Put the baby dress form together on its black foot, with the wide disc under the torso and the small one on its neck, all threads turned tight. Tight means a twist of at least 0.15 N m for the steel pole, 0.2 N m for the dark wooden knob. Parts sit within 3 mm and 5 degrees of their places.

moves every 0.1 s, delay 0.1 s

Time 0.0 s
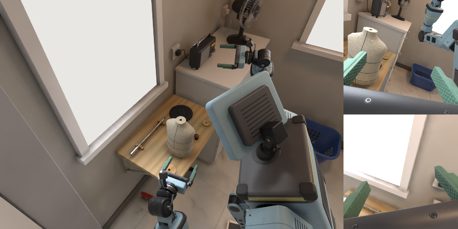C546 R563655510403507524519461590110e636724508 L515707381542507591591490459110e529762299

hold
L500495500
L500487500
L500483500
L500483500
L500489500
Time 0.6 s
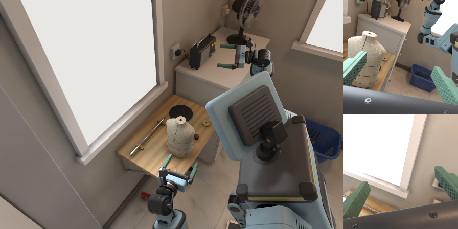C546 R563655510403507524519461590110e636724508 L515700381542507591591490459110e526759300

L500495500
hold
L500500500
hold
B500499499
B501496498
B503491495
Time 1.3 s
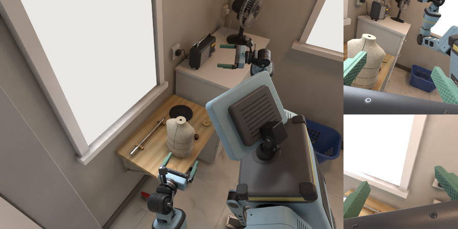C546 R563654510403507524520461590110e637724509 L515700382542507591591490459110e525758301

B505486493
B506482490
B507479488
B508475486
B509472485
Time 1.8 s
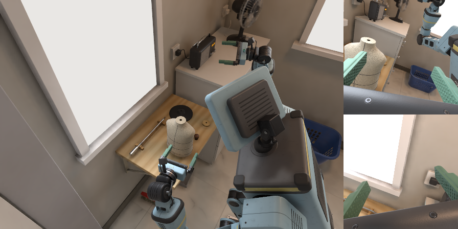C546 R568654522404507527523461589110e643724519 L516700395545507589589490456110e522758316

B509469483
B510467482
B511465481
B511464480
B511463479
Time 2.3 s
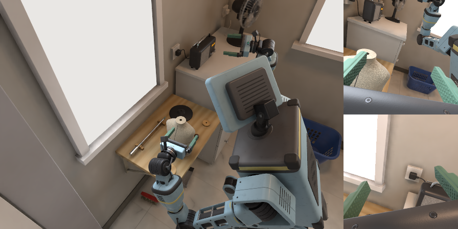C546 R579654545406507534529461587110e654724537 L519700422551507586586490450110e519758343

B512463479
B512463480
B511464481
B510466481
B510468482
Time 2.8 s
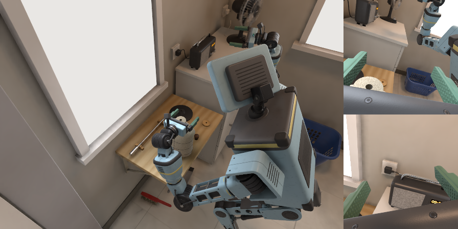C546 R595655571409507542536461585110e667724556 L524700454558507581581490443110e518758372

B509470484
B509473485
B508476487
B506480489
B505484491
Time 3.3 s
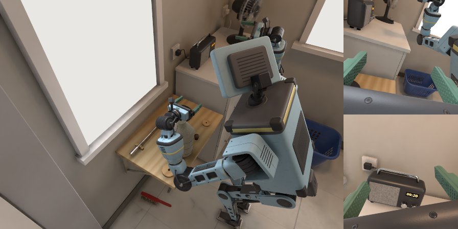C546 R607655588412507547541461583110e678724568 L529700475563507578578490438110e519758393

B504488493
B503492495
hold
hold
hold
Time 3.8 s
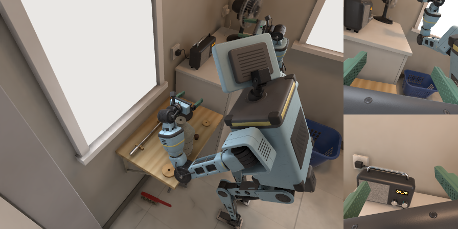C546 R610655592413507548542461582110e681724571 L531700480564507577577490437110e519758399

hold
hold
hold
hold
L488504501494498500495
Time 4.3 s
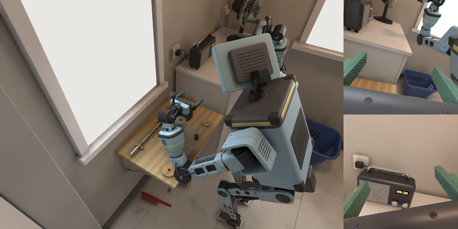C546 R610655592413507548542461582110e681724571 L531700480564507577577490437110e519758399

L475508503486495499487
L464514504480492498500
L456521504475490498491
L452527502474488498500
L451531500474487498491
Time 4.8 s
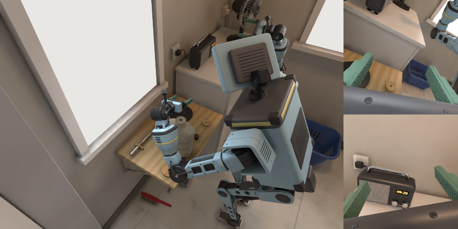C546 R610655592413507548542461582110e681724571 L513707482554532578584469455088e509745394

L453534498475486499500
L455536496477486501491
L456538494478486503500
L458539491479487504491e495488499
L460541487481488507500e497493499
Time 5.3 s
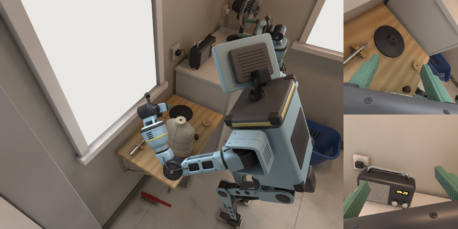C546 R610655592413507548542461582110e681724571 L485729480532568566591459499060e504735391

L464543484482491510491
L469544480482497514500
L474545477483503517493
L481543476484510520500
L486540478485518523495
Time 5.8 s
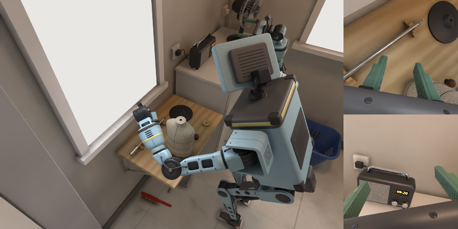C546 R610655592413507548542461582110e681724571 L470751470510589544598484511044e504733387

L486534483485524523500
L485527489485526521496
L484519494486527519500
L483513497488525516500
L485507498491520512500
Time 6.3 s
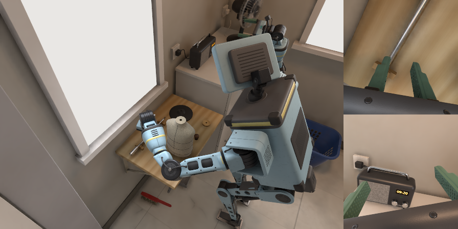C546 R610655592413507548542461582110e681724571 L460767463484597518589522460035e503732387

L490504499493514508500
L495501500497507505500
hold
hold
L500500500
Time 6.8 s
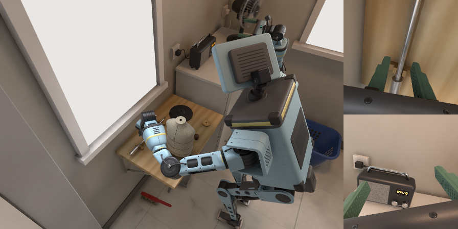C546 R610655592413507548542461582110e681724571 L458768463477596515581527448035e503731387

L500501500
L498509501
L497518501499499499500
L497521501
L498519501500500500500
L498517502
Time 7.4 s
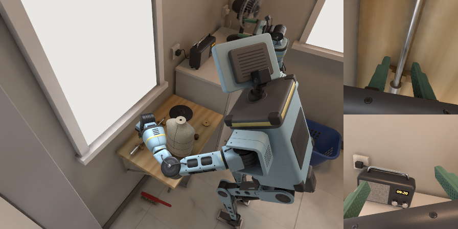C546 R610655592413507548542461582110e681724571 L456775464478597514582526448035e504733389

L499514501
L499508501
hold
L500500500
L500500500500500500465
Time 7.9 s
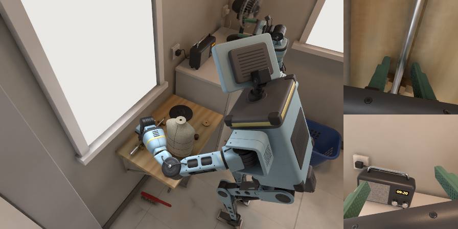C546 R610655592413507548542461582110e681724571 L456780464478597514581526448035e504735389

hold
hold
hold
hold
hold
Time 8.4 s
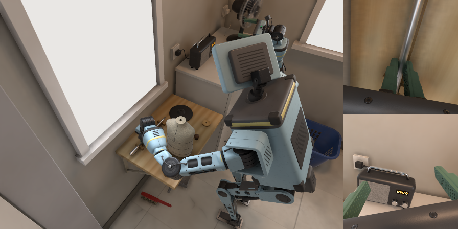C546 R610655592413507548542461582110e681724571 L456781464478597514581526448011e504735389

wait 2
L500491500
L500482500
L500472500
L501468500
L500471500
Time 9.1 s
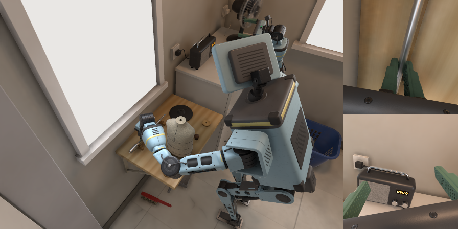C546 R610655592413507548542461582110e681724571 L456770464478597514581526448011e503731389

L500480500
L500490501
hold
L500499500
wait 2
R501497500 L500495500
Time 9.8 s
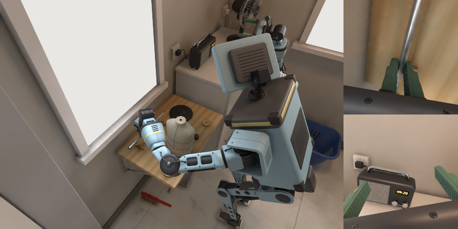C546 R610655592413507548542461582110e681724571 L456765464478597514581526448011e502728390

R501491500e501492500 L500489500e500490499
R501484499e501486499 L500483500e501481499
R501479499e501481499 L500477500501500501500e501475499
R501477499500500500500e502477499 L501475500e501473499
R501472500500500501500e504473500 L500470500e500470500
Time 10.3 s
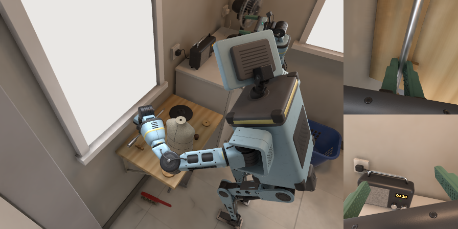C546 R610647591413506548542461582110e682714571 L456756464477596515581527448011e502718389

R501474500e503475500 L500473500e500473501
R501480499e502480499 L500478500e502477501
R501479499e502480499 L500478500e502476501
R501479500e501480499 L500477500e502475500
R502479500e502480499 L500478500500500501500e503476500
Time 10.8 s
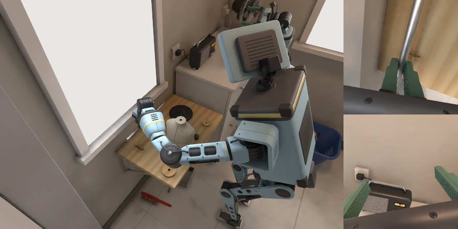C546 R611633591412506548542461582110e683701571 L456743464478596515581527448011e503704389

R502479500e502480498 L500477500e503475501
R501479500501500500500e502479498 L500477500e504473501
R500479500e502480497 L500478500e504473501
R501480499e502480497 L500478500e505474501
R501480499500500501500e503480497 L501478500e506473501
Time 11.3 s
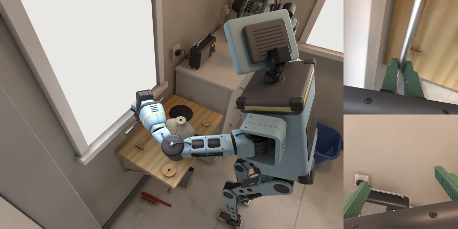C546 R611621591412505548542461582110e684690569 L455730464477596515581527448011e505689390

R501480500e503480497 L501479500e506473501
R501481500e503480497 L500480500e507475502
R500484500e503482496 L500483499e508476503
R499486501500500499500e504482495 L501486499e510475503
R498490502e503485494 L501490500e512476506
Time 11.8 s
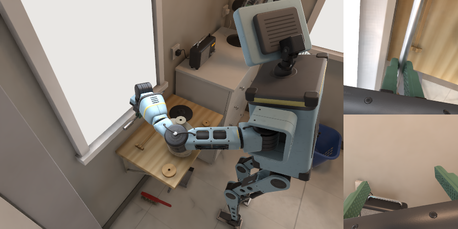C546 R611610591412505548542461582110e686679567 L456719464477596515581527448011e510675392

R497496502499500499500e502491495 L501498500500500499500e510485506
R496502502 L501504499e504496504
R497504501499500499500 L501506499499500499500e499502500
Le498499499
R503496499
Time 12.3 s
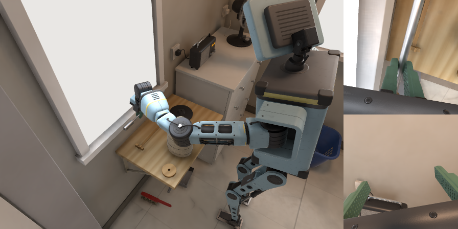C546 R609610592412507548542461582110e687677566 L456721464479597514581525448011e512672394

hold
hold
B497498497
B495497495
L502496500
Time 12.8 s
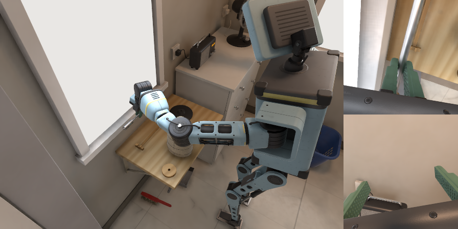C546 R611610592413507548542461582110e689677566 L456721465479597514581525447011e513672395

hold
hold
hold
hold
hold
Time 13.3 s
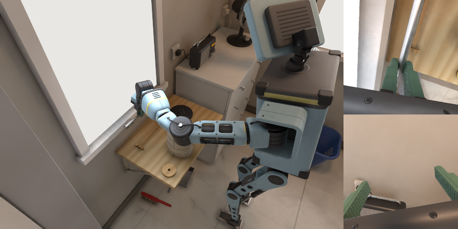C546 R612610592413507549542461582110e689677566 L457720466479597514581526447011e513671395

hold
hold
hold
R494502493496496499500 L505497499503505501500
R488504485492490499495 L511495497507510503500
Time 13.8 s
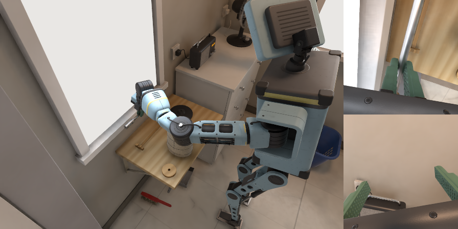C546 R612610592412508548542462582110e690676566 L458720466479597515580526447011e513672393

R482505476488485498500 L518493494511515505500
R477506469485482497492 L523491493514519506500
R475507464483480496500 L528488492517520506500
R476508462481480496496 L533486492519521505500
R479509461480480495500 L537484493520520505500
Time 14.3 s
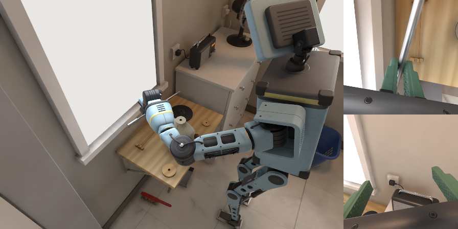C546 R600613576403521514511485598097e692667567 L470715462479586546556549433011e516677365

R481509461481481494496 L538483494521518503500
R486507467485485494500e507479499 L534484496519513501500
R491507473488489495500e511478496 L528486498516509499500
R493507475489491495500 L525488500514507499500
R493507476488492493496 L525488500514506498500
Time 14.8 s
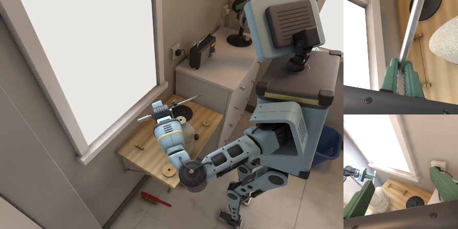C546 R591618557407530479482515597093e699653564 L488708459493565576537572442011e523680346

R492505474487492492500e521440479 L527486501515505496500
R489507470487491491500e504452486 L529486502516505494500
R487509467486491488495 L531486505517504492500
R484511460484492482500 L538484511521502488500
R482512454483493477495 L544483515523500485500
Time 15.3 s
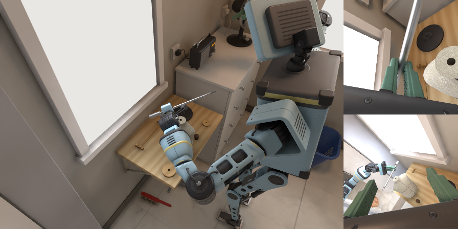C546 R584623539421540453475548584084e701624556 L508699462507534594544583466011e530684338

R481513453483495473500 L546486520523498481500
R480514456485499471496 L544491525522496479500
R479514461487503469500 L540500529519493479500
R479516464489506468496 L537508532516491480500
R478517466492509467500e450469482 L533516534512490484500e497523531
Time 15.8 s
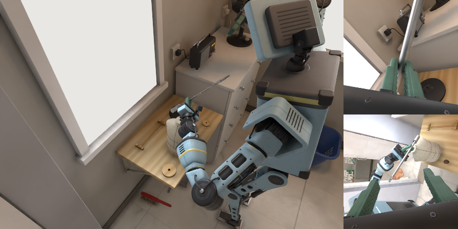C546 R574629517447559440506574567071e677597546 L529696474504497600573568499011e536701344

R477519469494512467496e449482488 L527523536509488488500e499526539
R476521474496516468500e449489490 L518529538506486491500e508534544
R477522477498518470496e452501498 L511530537503486492500e516537544
R480521481500518474500e455515511 L503528534502487493500e518532541
R482521485501517477496e456528520 L498526531501488494500e519527538
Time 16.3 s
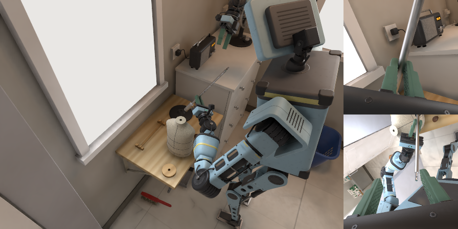C546 R561641502473579444565558550063e649594545 L539710493477486596583549527011e541718366

R486517489501514482500e462531520 L496519525501490495500e517519531
R490512494502511489500e473526515 L495513517501493496500
R493507496502508493500e480523512 L494507512501495497500
R494508496502507493500e478527512 L495507510500496497500
R494509496502506494500e474535514 L494507510500496496500
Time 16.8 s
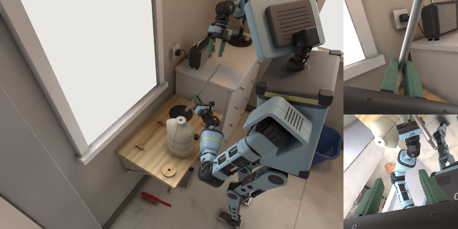C546 R554648498483586452587536534059e633609553 L536719504461487591581542541011e548725379

R495507497501505495500e473546516 L494506511501496496500e502504507
R497503500e481537511 L494506511501496497500e509505515
R499499501500502500500e493515504 L496504510501496498500e510504513
L499504505
hold
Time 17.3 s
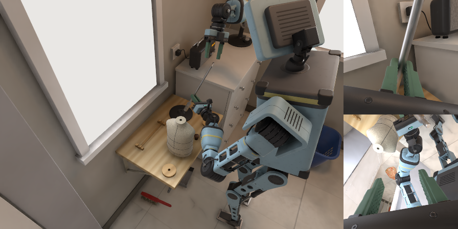C546 R552650498485588455591530528059e625624558 L533723510454489588581536547011e551727385

hold
hold
R506503505498507499478e515495505 L501499500501500500500
R513508511495517497500e529494511 L501499500
R521511518493526496500e540501517
